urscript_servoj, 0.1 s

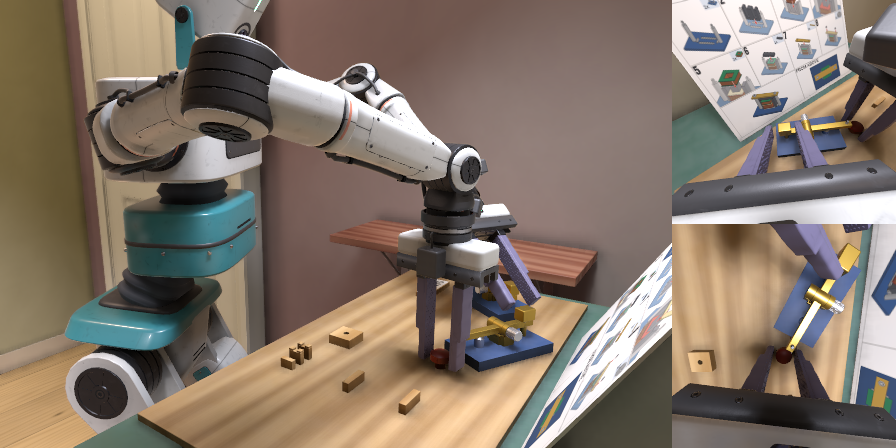R joints 106 44 -120 92 -79 72 -9, 500 -263 29, 0 0 -100, 80 -60 0, 39. L joints 108 -5 -137 69 -25 7 -26, 619 -165 81, 42 -64 -64, -84 -55 0, 40. Torso joints 308. Base. Camera 444 -926 359, -13 97 -22, 99 14 0
servoj([1.8530, 0.7691, -2.0880, 1.6113, -1.3745, 1.2516, -0.1646]) # right
rq_move(178) # right
servoj([1.8870, -0.0938, -2.3909, 1.2064, -0.4441, 0.1163, -0.4456]) # left
rq_move(175) # left
set_torso([0.308])
set_base([0.000, 0.000, 0.0000])

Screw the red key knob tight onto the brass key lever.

rq_move(210) # right
set_base([0.000, 0.000, 0.0001])
